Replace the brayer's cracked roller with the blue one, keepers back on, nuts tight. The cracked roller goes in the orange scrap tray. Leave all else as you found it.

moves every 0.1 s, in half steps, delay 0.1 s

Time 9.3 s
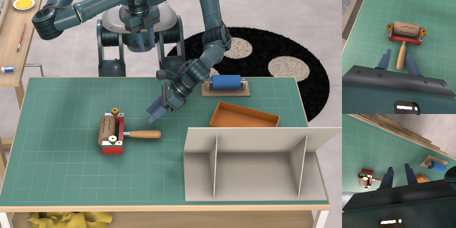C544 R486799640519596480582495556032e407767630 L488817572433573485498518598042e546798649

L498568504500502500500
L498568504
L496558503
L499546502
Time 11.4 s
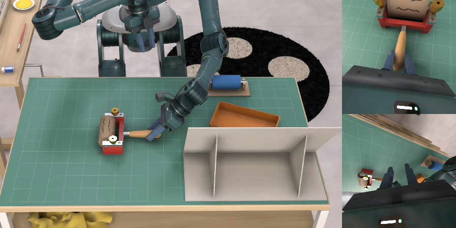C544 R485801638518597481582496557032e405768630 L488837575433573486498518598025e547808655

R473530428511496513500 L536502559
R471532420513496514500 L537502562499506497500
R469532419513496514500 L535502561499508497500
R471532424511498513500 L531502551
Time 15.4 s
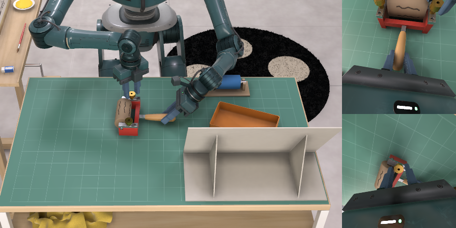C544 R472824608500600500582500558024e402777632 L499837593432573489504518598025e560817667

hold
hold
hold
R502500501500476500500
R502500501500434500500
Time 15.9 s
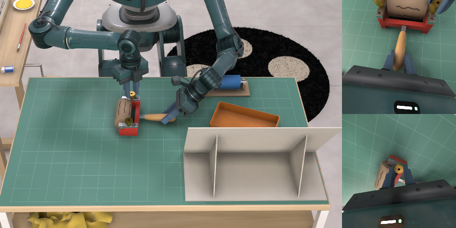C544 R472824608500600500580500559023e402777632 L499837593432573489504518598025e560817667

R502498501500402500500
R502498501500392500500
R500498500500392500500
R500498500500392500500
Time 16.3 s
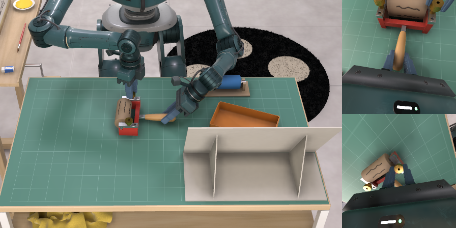C544 R472824609501600500523500597023e402775632 L499837593432573489504518598025e560817667

R500498500499390502500
R500498500499392502500
R500498500500392500500
R500498500500392500500
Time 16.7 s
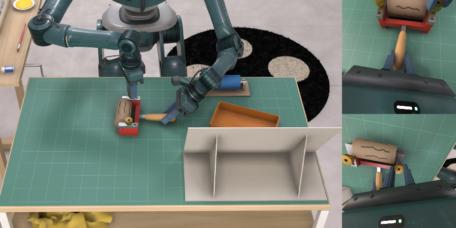C544 R472824609500600500446500584023e402774631 L499837593432573489504518598025e560817667

R500498500502392501500
R500498500502390501500
R500498500499390502500
R500498500499392502500
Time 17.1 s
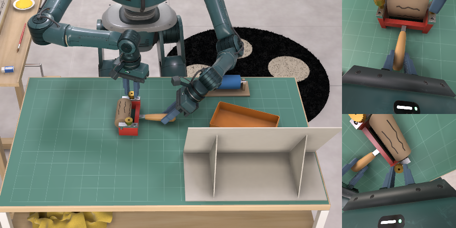C544 R472824609501600501404500530023e402773631 L499837593432573489504518598025e560817667

R500498500501392503500
R500498500501392503500
R500498500499392502500
R500498500499392502500
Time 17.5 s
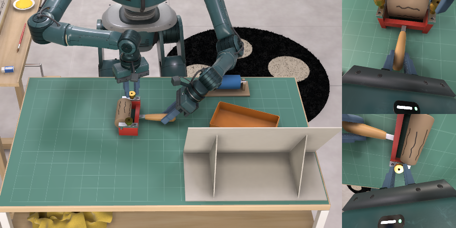C544 R472824609500600501417501444023e402772631 L499837593432573489504518598025e560817667

R500498500499414502500
R500498500499456502500
hold
hold
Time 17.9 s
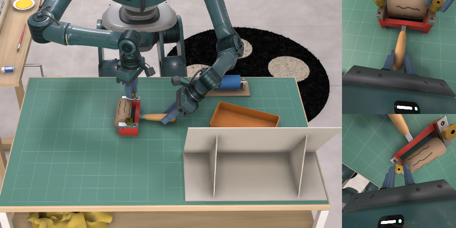C544 R472824609500600501454500411023e402771631 L499837593432573489504518598025e560817667

R500498500500500500510
R500498500500500500509
R500500500
hold
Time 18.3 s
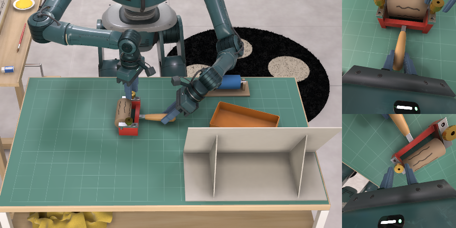C544 R472824609500600501454501411032e402771631 L499837593432573489504518598025e560817667

R500500500500508500500
R500500500500548500500
R500500500498588499500
R502502501498608499500
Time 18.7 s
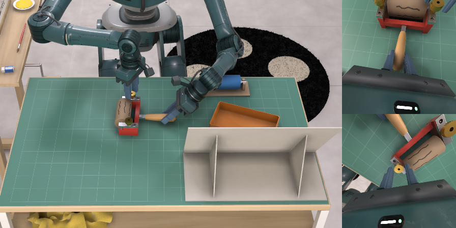C544 R472824609500600501442501419032e402772631 L499837593432573489504518598025e560817667

R502502501500612500500
R500500500500614500500
R500500500500614500500
R500500500498612499500
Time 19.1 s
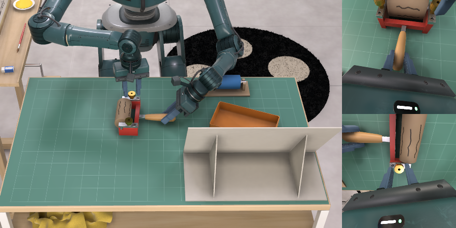C544 R472824609500600500400500497032e402773631 L499837593432573489504518598025e560817667

R500500500498612499500
R500500500499612497500
R500500500501612498500
R500500500500612500500
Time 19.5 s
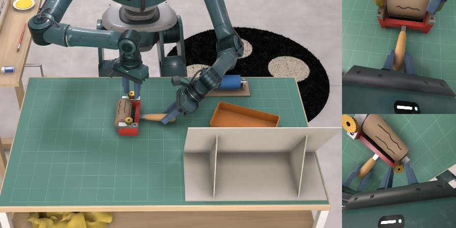C544 R472824609501600500430500571032e402774631 L499837593432573489504518598025e560817667

R500500500500614500500
R500500500498612499500
R500500500498612499500
R502500501500612500500
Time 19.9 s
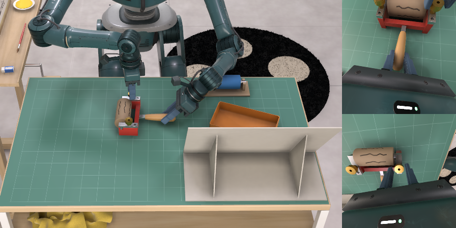C544 R472824609500600500506500600032e402776632 L499837593432573489504518598025e560817667

R502500501500614500500
R500500500498612499500
R500500500498612499500
R500500500501612498500
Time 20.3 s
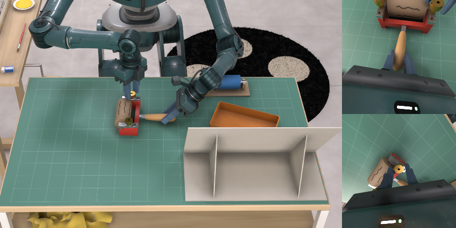C544 R472824609500600499578500563032e403778632 L499837593432573489504518598025e560817667

R500500500501614498500
R500500500500612500500
R500500500500612500500
R500500500500612500500
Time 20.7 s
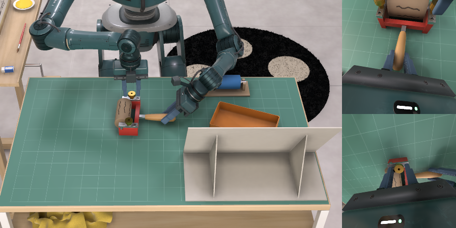C544 R472824609500600500599500485032e403780632 L499837593432573489504518598025e560817667

R500500500500614500500
R502500501500614500500
R502500501500612500500e503502499
R500498500500612500500
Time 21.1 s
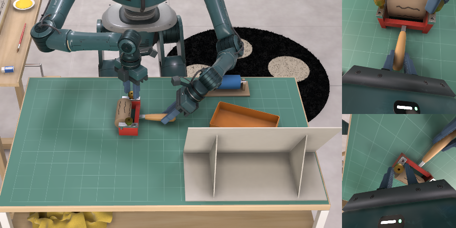C544 R473824609500600500555500417032e404781632 L499837593432573489504518598025e560817667

R498498499500606500500
R500500500500568500500
hold
hold
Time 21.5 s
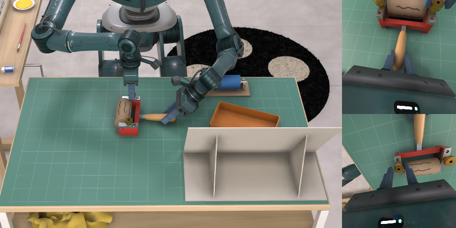C544 R473824609500600500498500400032e404782632 L499837593432573489504518598025e560817667

R500500500500500500500
hold
R500500500500500500468
hold
hold
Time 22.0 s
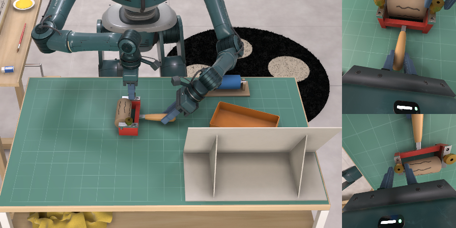C544 R473824609500600501498501400023e404782632 L499837593432573489504518598025e560817667

hold
R500500500500492500500
R500500500500454500500
R500500500500412500500
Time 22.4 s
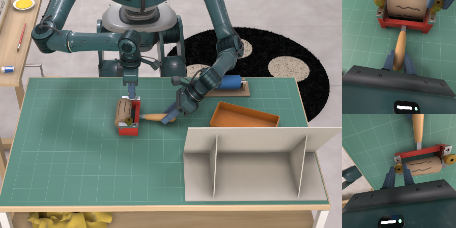C544 R473824609500600500504500400022e404782632 L499837593432573489504518598025e560817667

R500500500499392502500
R500500500499388502500
R500500500500388500500
R501500498500388500500
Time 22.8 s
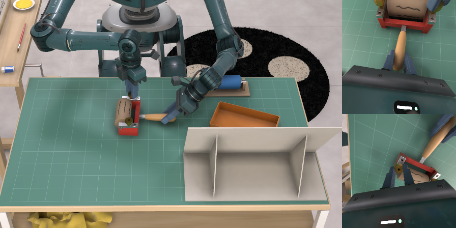C544 R472824609500600500573500432022e403780632 L499837593432573489504518598025e560817667

R501500498500388500500
R501500498499388502500
R501500498499388502500
R501500498499386502500
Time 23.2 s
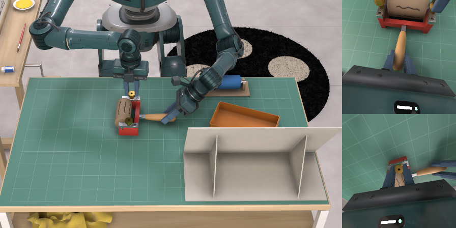C544 R472824609500600500600500508022e402778632 L499837593432573489504518598025e560817667

R501500498499386502500
R501500498499388502500
R501500498499388502500
R501500498499388502500
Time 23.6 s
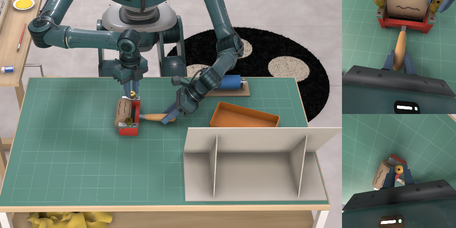C544 R472824609501600500561500579022e402776632 L499837593432573489504518598025e560817667

R503500499499388502500
R503500499500386500500
R503500499500386500500
R502500501500388500500
